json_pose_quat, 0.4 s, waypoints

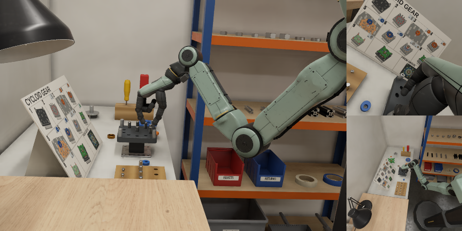R 522 407 146, 1 2 -100, 37 93 2, 11, tips 19 35 148, 21 77 150, 8 52 89, -13 48 80. Base. Camera -629 715 487, 91 -31 -26, -31 -95 7
{"arm": {"position": [0.522, 0.407, 0.146], "rotation": [0.003, 0.190, 0.982, 0.012], "gripper": 0.011, "thumb": [0.019, 0.035, 0.148], "index": [0.021, 0.077, 0.150], "middle": [0.008, 0.052, 0.089], "ring": [-0.013, 0.048, 0.080]}, "base": [0.000, 0.000, 0.000]}

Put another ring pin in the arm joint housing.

{"arm": {"position": [0.413, 0.455, 0.083], "rotation": [-0.001, 0.187, 0.982, 0.000], "thumb": [0.020, 0.035, 0.148], "middle": [0.008, 0.052, 0.090]}}
